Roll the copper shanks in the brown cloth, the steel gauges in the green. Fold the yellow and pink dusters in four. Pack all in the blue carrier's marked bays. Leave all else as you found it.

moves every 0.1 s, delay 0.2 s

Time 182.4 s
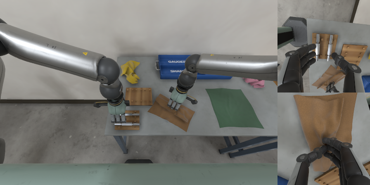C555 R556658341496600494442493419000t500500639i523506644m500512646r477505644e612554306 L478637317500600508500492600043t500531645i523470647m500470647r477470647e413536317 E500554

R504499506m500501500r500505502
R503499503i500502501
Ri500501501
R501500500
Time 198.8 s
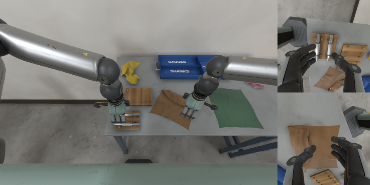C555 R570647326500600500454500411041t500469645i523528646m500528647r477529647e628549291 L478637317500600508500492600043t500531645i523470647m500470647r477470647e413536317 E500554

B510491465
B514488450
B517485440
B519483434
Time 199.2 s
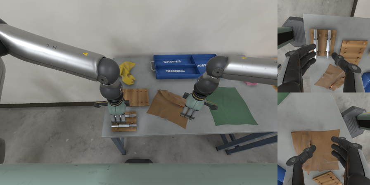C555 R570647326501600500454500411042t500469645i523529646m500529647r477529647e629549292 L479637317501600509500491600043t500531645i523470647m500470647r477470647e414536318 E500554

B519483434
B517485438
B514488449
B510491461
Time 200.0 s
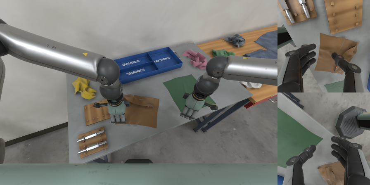C555 R569647325500600500454500411042t500469645i523529646m500529647r477529647e627549291 L478637316500600508500492600043t500531645i523470647m500470647r477470647e411536316 E500554

hold
hold
R497500499500499500500 L501500500
R491500498500498500500i500501500m500501500r500501500 L500502500t500501500i500499500m500499500r500499500
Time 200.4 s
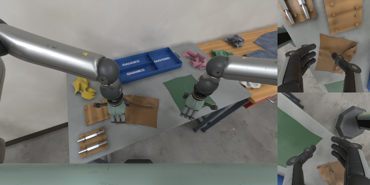C555 R570647326500600500454500411042t500469645i523529646m500529647r477529647e628549292 L479637317500600508500492600043t500531645i523470647m500470647r477470647e413536317 E500554

R484500497500497500500 L499504500499501500500
R479501496500496500500t500499500e486497515 L499505501
R473501495500495500500e480495520 L499507502498501500500
R468502495499494500500i500501500m500501500r500501500 L500509502498502500500t500501500
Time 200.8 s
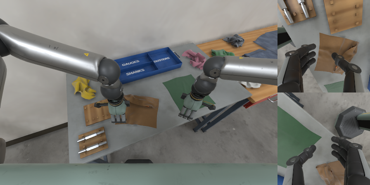C555 R566648325500600500457500410042t500469645i523529646m500529647r477529647e625549294 L478638317500600508500492600044t500531645i523470647m500470647r477470647e413537317 E500554

R465503494499493500500 L501509502498502500500
R463503494499492500500 L501510503498502500500
R462502493499492501500 L501510503498502500500
R460502493500492501500e468503523 L501511502498502500500i500499500m500499500r500499500
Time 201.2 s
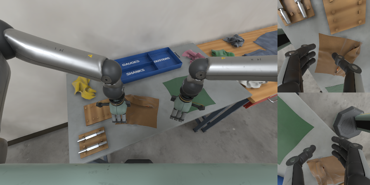C555 R553649323500600499465499406044t500468645i523530646m500530647r477530647e616549303 L479642319500600505503495600045t500532645i523470647m500470647r477470647e414539318 E500554

R460503493500492500500e461495523 L501511503498502500500
R462503494499493500500t500499500i500501500m500501500r500501500e462493521 L501510503497503500500
R465503495499493501500e464498515 L501509502
R468503494500493501500 L502508502499502500500t500501500
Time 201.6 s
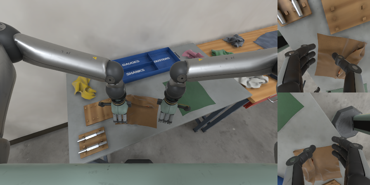C555 R536651321500600498477498403044t500468645i523530646m500530647r477530647e601549313 L480647320500600501506499600046t500532645i523469647m500469647r477469647e415543319 E500554

R473502495500494500500t500499500i500501500m500501500r500501500 L502507502498502500500
R478501496500496500500t500499500 L501506501
R484501497500497501500i500501500 L501504501
R490500497500498501500t500499500 L501502500
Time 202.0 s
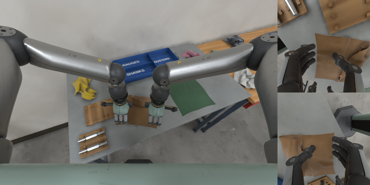C555 R522653319500600497487497401045t500468645i523531646m500531647r477531647e587550319 L481652321499600498509502600046t500533645i523469647m500469647r477469647e417546319 E500554

R496499498500499500500
hold
R500500499
hold
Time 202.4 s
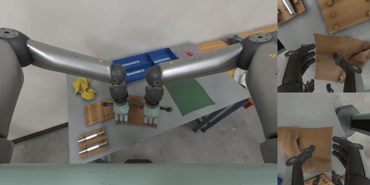C555 R517653318500600497490497401047t500467645i523532646m500531647r477531647e583551320 L481654322499600497509503600046t500533645i523469647m500469647r477469647e417547319 E500554

L500500499499500500500
R500499499
L500499499
R501499499
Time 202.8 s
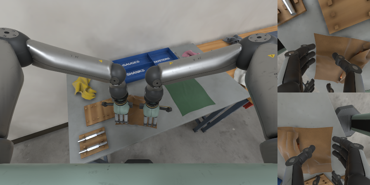C555 R517654318500600497490497401047t500467645i523532646m500531647r477531647e583551320 L481654322500600497509503599046t500533645i523469647m500469647r477469647e417547319 E500554

hold
hold
hold
R500501500 L500501500
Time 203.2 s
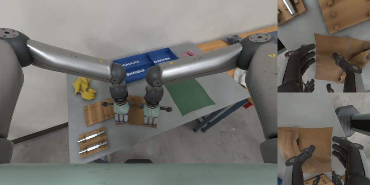C555 R517654318500600497490497401047t500467645i523532646m500531647r477531647e583551320 L481654322500600496509504599046t500533645i523469647m500469647r477469647e417547319 E500554

R501503500 L500504500
R501507501 L499507500501501500500
R501509501 L499509501
R501511501 L499510502
R502511502 L499511502
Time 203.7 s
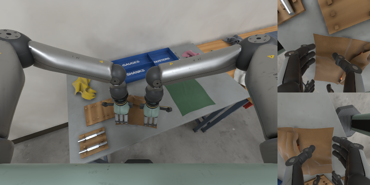C555 R517655319500600497490497401047t500467645i523532646m500531647r477531647e583552320 L481655322500600497510503599046t500533645i523469647m500469647r477469647e417548320 E500554

R501511501 L499511501
R500510500 L500510499
R500510499 L500508499
R501508499 L500507499
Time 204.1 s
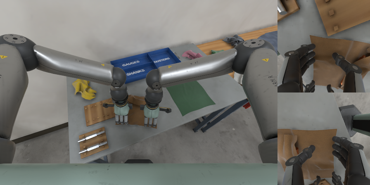C555 R518660320500600497490497401047t500467645i523532646m500531647r477531647e583555320 L480660324499600497510503599046t500533645i523469647m500469647r477469647e418551320 E500554

R500504499 L500504499
R500501499500500501500 L500501499
Lt500501500
hold
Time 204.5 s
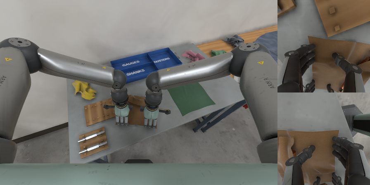C555 R518664320500600497490497401047t500467645i523532646m500531647r477531647e582558320 L480663324499600497510503599046t500533645i523469647m500469647r477469647e419554320 E500554

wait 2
R500501499t500499499 L500501499
Lt500502500
hold
R500501499t500499500
hold
L500501499
R500501499t500499501
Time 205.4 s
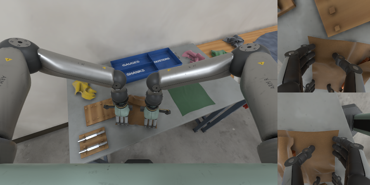C555 R518664320499600497490497401047t500466644i523532646m500531647r477531647e583558320 L480664324500600498510502599046t500533644i523469647m500469647r477469647e419554320 E500554

hold
Lt500503501
Rt500500501i500499500m500498500r500498500 Lt500500501i500501500m500501500r500501500
Rt500502500 Lt500498500i500502500m500502500r500502500
R500501500t500509498i500495499m500494499r500495499 L500502500t500492499i500505499m500505499r500505499
R500501501t500519495i500490498m500490498r500490498 L500502500t500484496i500509498m500509498r500509498
R500501501t500527491i500485497m500485496r500485496 L500501500t500477493i500513497m500513497r500513497
Rt500526490i500485496m500485496r500485496 Lt500477492i500514497m500513497r500514497
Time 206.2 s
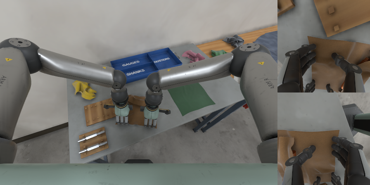C555 R518664321499600497490497401039t500470644i523529646m500528646r477528646e583558320 L480664324500600498510502599040t500529644i523472646m500472646r477472646e419554320 E500554

R500500500t500517495i500488498m500489498r500488498 L500500500t500484495i500511498m500511498r500511498
R500500500t500485507i500506503m500507503r500507503 L500500500t500512506i500495503m500495503r500495503
R500499498r500510504 L500499498i500491503m500492503r500492503
Ri500509503 Lt500516506
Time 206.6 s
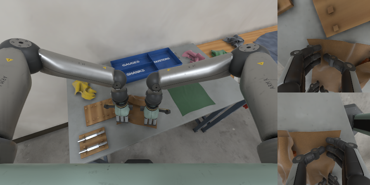C555 R518665321499600497490496401000t500496636i523513643m500513643r477513643e583558320 L480664325500600497510503599004t500507638i523486644m500486643r477486643e419554320 E500554

Ri500505501m500505501r500505501 Lt500509502i500494501m500495501r500494501
Rt500493502 Lt500507502i500498501m500498501
Rt500493502i500501500r500501500 Lt500507502i500499500r500499500
Lt500507502i500501500
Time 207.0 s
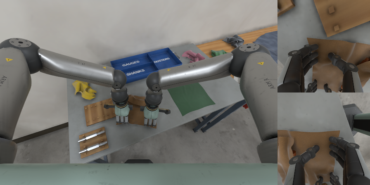C555 R518664321499600497490497401026t500479644i523523646m500523646r477523646e583558320 L480664324500600497510503599027t500521644i523476647m500477646r477477646e419554320 E500554

Rt500496502i500499500r500499500 Lt500504502i500502500m500502500
R501499500t500502501i500496500m500496500r500496500 L500500500t500498501i500505500m500505500r500504500
R501497501t500503501i500495500r500495500 L500497501t500497501i500506500m500506500
R500494501t500505500i500495500m500496500r500495500 L500494501t500496501i500506500m500506500r500504501
R500490501t500505500i500495500m500496500r500495500 L500490501t500495500i500506500m500506500r500504500
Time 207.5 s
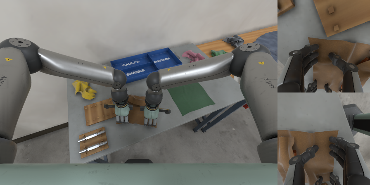C555 R518664321499600497490497401027t500477645i523522646m500522646r477521646e583558320 L480663325500600497510503599025t500522645i523479647m500479647r477478646e419554320 E500554

R500488500t500505500i500495500m500496500r500495500 L500488500t500494500i500506500m500506500r500505500
R501488500t500505500i500495500m500496500r500495500 L500488500t500494500i500506500m500506500r500506500
R500490500t500505500i500495500m500496500r500495500 L500490500t500494500i500506500m500506500r500505500
R500493501t500505500i500495500m500496500r500495500 L500493501t500494500i500506500m500506500r500505500
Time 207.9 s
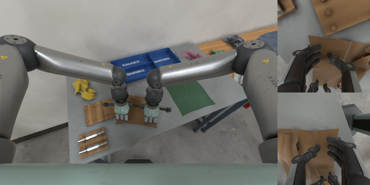C555 R518660321499600497490497401017t500482645i523516647m500517646r477516647e583556320 L480659325500600497510503599013t500517645i523486647m500486647r477483647e418551320 E500554

Rt500505500i500495500m500496500r500495500 L500496500t500494500i500506500m500506500r500506500
Rt500505500i500495500m500495500r500495500 Lt500494500i500506500m500505500r500505500
R500499499t500505500i500495500m500495500r500495500 Lt500495500r500506500
Rt500505500i500495500m500495500r500495500 Lr500506499
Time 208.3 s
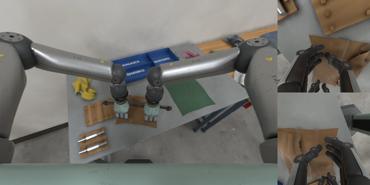C555 R518658322499600496490496401007t500488645i523510647m500513646r477510647e584554320 L480657326500600497510503599000t500510645i523493647m500493647r477489647e418550320 E500554

Rt500499500i500502500m500499500r500502500 Lt500493497i500504498m500506498r500503499
Rt500497500i500504500m500502500r500504500 Lt500496497i500501499m500504498
Rt500496500m500502500 L500500499t500500499i500497500m500500499r500497500
R500500499 Lt500505500i500492501m500497499r500495501
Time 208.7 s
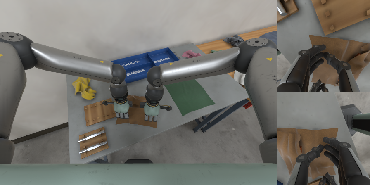C555 R518658322499600497490496401000t500491645i523507647m500509647r477507647e584554320 L480657326500600497510503599000t500507645i523497646m500493648r477495646e418550320 E500554

Lm500496499
Li500495500r500497500
hold
hold
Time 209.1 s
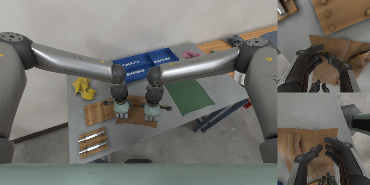C555 R518658322499600497490496401005t500488645i523511647m500510647r477510647e584554320 L480657326499600497510503599002t500511645i523491647m500491647r477491647e418550320 E500554

Rm500501500r500501500 Lt500501500
Rt500497500i500503500m500503500r500503500 L501500499t500503500i500497500m500497500r500497500
R500500498t500499500i500501500m500501500r500501500 Lt500501500i500499500m500499500r500499500
R500501498t500496500i500504500m500504500r500504500 L500501498t500504500i500496500m500497500r500496500
R500501498t500499500i500501500m500501500r500501500 L500502498t500501500i500499500m500499500r500499500
R500501498t500496500i500504500m500504500r500504500 L500502498t500504500i500496500m500496500r500496500
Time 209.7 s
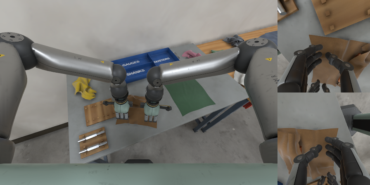C555 R518658322499600497490496401008t500486645i523512647m500512647r477512647e584554320 L481657326499600497510503599008t500513645i523488647m500488647r477488646e418550320 E500554

R500501498t500499500i500501500m500501500r500501500 L500501498t500501500i500499500m500499500r500499500
R500501498t500496500i500504500m500504500r500504500 L500501498t500504500i500496500m500496500r500496500
R500501498t500499500i500501500m500501500r500501500 L500502498t500501500i500499500m500499500r500499500
R500501497t500496500i500504500m500504500r500504500 L500502498t500504500i500496500m500496500r500496500
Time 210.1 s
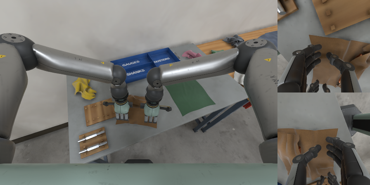C555 R518659321499600497490496401013t500484645i523515647m500515647r477515647e584555320 L481658325499600497510503599013t500516645i523485647m500485647r477485646e418550320 E500554

R500501497t500499500i500501500m500501500r500501500 L500502498t500501500i500499500m500499500r500499500
R500501498500500499500t500496500i500503500m500504500r500503500 L500501497t500504500i500496500m500496500r500496500
R500501498t500499500i500501500m500501500r500501500 L500501497t500501500i500499500m500499500r500499500
R500501498t500496500i500503500m500503500r500504500 L500501498t500504500i500496500m500497500r500496500
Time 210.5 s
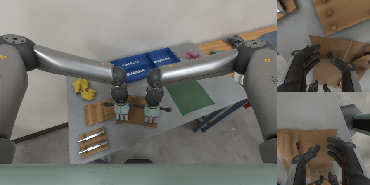C555 R518659321499600497490496401019t500481645i523518647m500518647r477518647e584555320 L481659325499600497510503599018t500519645i523483647m500482647r477483646e418551320 E500554

R500501498t500499500i500501500m500501500r500501500 L500501499t500501500i500499500m500499500r500499500
Rt500496500i500503500m500503500r500503500 Lt500504500i500497500m500497500r500497500
R500500499t500494500i500506500m500506500r500506500 L500500499t500507500i500494500m500494500r500494500
Rt500491500i500509500m500509500r500509500 Lt500510500i500491500m500491500r500491500
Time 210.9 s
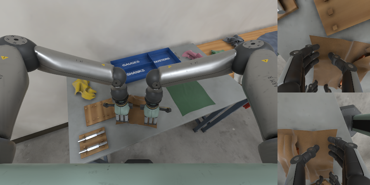C555 R518660320500600496490496401024t500478645i523520647m500520647r477520647e583556320 L481660324499600497510503599023t500521645i523480647m500480647r477480646e418552320 E500554

Rt500490500i500510500m500510500r500510500 Lt500510500i500490500m500490500r500490500
hold
hold
hold
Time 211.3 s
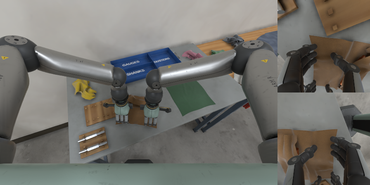C555 R518660320500600496490496401039t500471645i523528647m500528647r477528647e583556320 L480660324499600497510503599040t500529645i523472647m500472647r477472647e418552320 E500554

hold
hold
R500501499 L500501499
R500503499 L500503499
R500506500 L500505500499499500500
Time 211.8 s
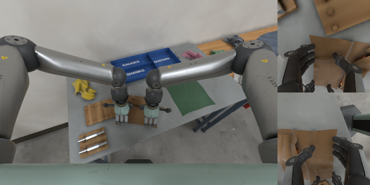C555 R518660321500600496490496401047t500467645i523532647m500532647r477532647e583556320 L480660324500600497510503599047t500533645i523468647m500468647r477468647e418552320 E500554

R500507500 L500506500
R500506500 L499506500
R501504500 L499504500
hold
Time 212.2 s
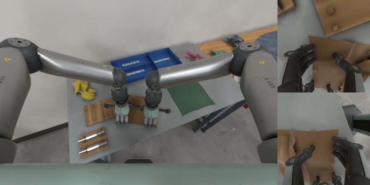C555 R518663321500600496490496401048t500467645i523532647m500532647r477532647e582557320 L480663324500600496509504599047t500533645i523468647m500468647r477468647e418554320 E500554

Lt500502500
hold
R500500499500500501500
Lt500502500
R500500499500500500500t500499500
